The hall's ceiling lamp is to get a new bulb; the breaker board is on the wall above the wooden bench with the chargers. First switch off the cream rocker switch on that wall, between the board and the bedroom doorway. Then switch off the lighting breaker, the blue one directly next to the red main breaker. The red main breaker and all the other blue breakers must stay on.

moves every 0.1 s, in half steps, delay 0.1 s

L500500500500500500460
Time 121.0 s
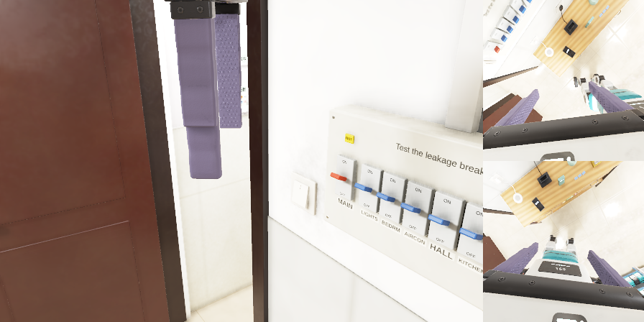C521 R471530250500600500488500401128e425499202 L494530339500600500488500401128e438499304

L504504507502502499460
L509510518504502499460e514506492
L518520535506504498500e526512489
L528530550509506495500e531512492
L535542567515510494460e524510498
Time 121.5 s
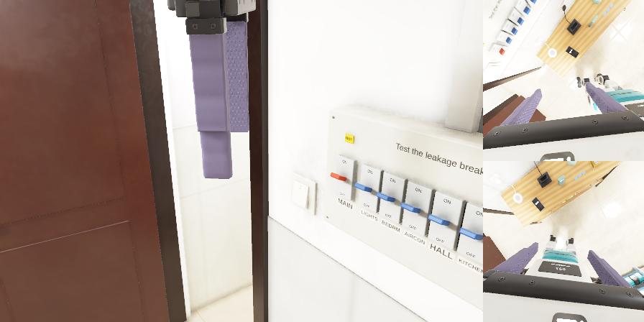C521 R471530250500600500488500401128e425499202 L497533344501600503486503401102e441500303

L538550581521512492460e516506500
L540556587524512489460e520510490
L540558587526512487460e520512480
L539560585527512485467
L535560586529514484500
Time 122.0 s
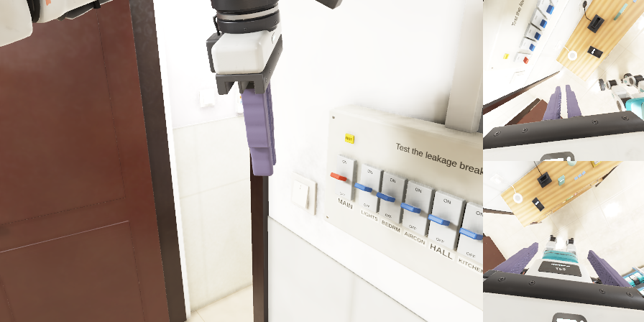C521 R471530250500600500488500401128e425499202 L507548366511597522476524406002e447503302

L531560585529514484500
L530560583531514483500e498502494
L527560578532514481500
L522558573532514481500
L517554570530514482500
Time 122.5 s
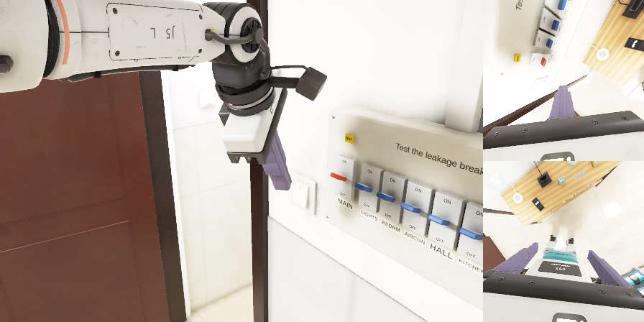C521 R471530250500600500488500401128e425499202 L515565389530584545471552420000e448504300

L514554569530516480500
L511552565530516480500
L506550562528516480500
L506546561525518479500
L505544557525518479500e436494654
